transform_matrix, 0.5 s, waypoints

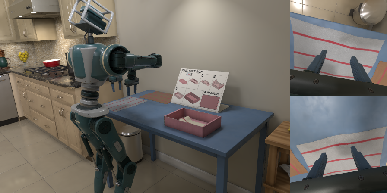R 392 93 911, 0 13 -99, -100 0 0, 60. L 392 290 914, 1 -1 -100, 100 -1 1, 60. Base. Camera -709 -1260 1374, 65 71 -28, 72 -69 -7
right matrix: 0.000 -1.000 0.003 0.392 -0.992 0.001 0.127 0.093 -0.127 -0.003 -0.992 0.911; gripper: 0.060
left matrix: 0.010 1.000 0.007 0.392 1.000 -0.010 -0.012 0.290 -0.012 0.008 -1.000 0.914; gripper: 0.060
base: 0.000 0.000 0.000

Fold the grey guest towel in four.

right matrix: 0.001 -1.000 0.002 0.395 -0.991 0.000 0.134 0.105 -0.134 -0.002 -0.991 0.909
left matrix: 0.009 1.000 0.008 0.397 1.000 -0.009 -0.010 0.305 -0.010 0.008 -1.000 0.911
